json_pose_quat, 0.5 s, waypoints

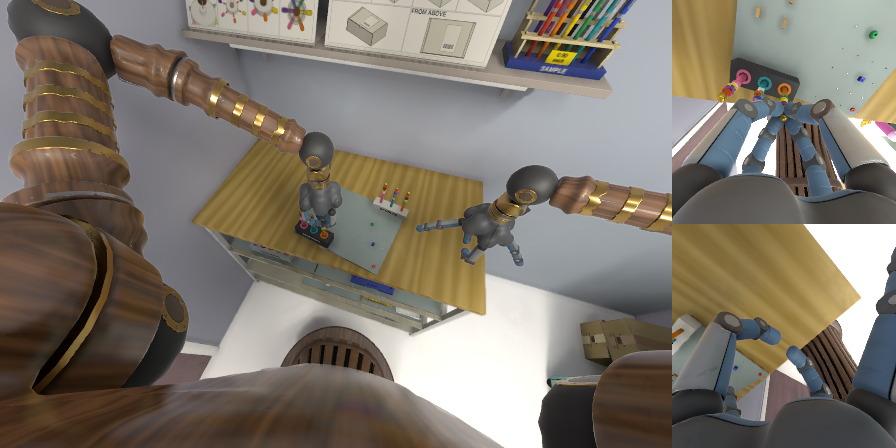R 494 -321 990, 0 0 -100, -98 22 0, 18, tips 0 -19 163, 146 0 157, 0 19 163, -146 0 158. L 505 138 997, 0 0 -100, 72 -69 0, 9, tips 0 13 178, 14 0 178, 0 -15 178, -14 0 178. Base. Camera 105 12 1621, 53 11 -84, 19 -98 0
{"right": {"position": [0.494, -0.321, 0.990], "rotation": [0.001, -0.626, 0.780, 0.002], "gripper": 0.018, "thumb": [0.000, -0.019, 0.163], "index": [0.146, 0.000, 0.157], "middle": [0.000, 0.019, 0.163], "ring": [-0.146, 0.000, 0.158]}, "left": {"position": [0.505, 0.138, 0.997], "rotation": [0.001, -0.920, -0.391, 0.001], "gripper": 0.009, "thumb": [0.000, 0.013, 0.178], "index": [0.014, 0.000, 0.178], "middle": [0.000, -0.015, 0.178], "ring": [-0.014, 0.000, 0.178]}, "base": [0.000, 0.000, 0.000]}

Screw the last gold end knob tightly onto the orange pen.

{"right": {"rotation": [0.000, -0.626, 0.780, 0.002], "ring": [-0.145, 0.000, 0.158]}, "left": {"gripper": 0.014, "thumb": [0.000, 0.017, 0.178], "index": [0.016, 0.000, 0.178], "middle": [0.000, -0.017, 0.178], "ring": [-0.016, 0.000, 0.178]}}
